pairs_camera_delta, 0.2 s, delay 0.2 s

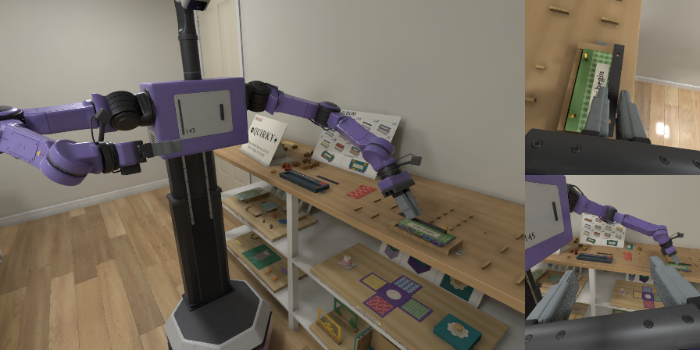R -234 -67 715, 73 -21 65, 66 0 -75, 94. L 442 113 852, 39 88 -25, -83 23 -50, 15. Base. Camera 505, -5 -93 -35

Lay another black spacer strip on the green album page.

L: position x=+30 y=-13 z=+16 grip=-15 | base forward=+0 left=+0 turn_left=+0.0
